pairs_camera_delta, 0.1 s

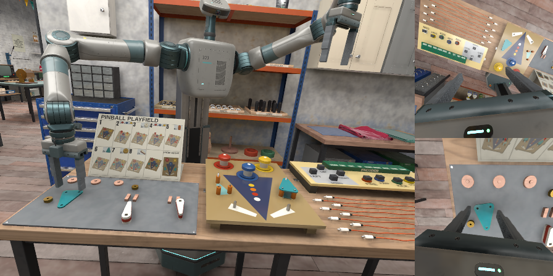R -487 167 733, -7 95 30, 99 10 -10, 77. L 485 -296 786, -7 95 30, -87 9 -48, 128. Base. Camera 452, 7 -95 -30

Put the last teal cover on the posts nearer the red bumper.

R: position x=-1 y=+21 z=+7 rotation rx=+0.3 ry=+0.4 rz=+0.4 | L: position x=+0 y=+0 z=+0 rotation rx=+0.0 ry=+0.0 rz=+0.1 | base forward=+0 left=+0 turn_left=+0.0
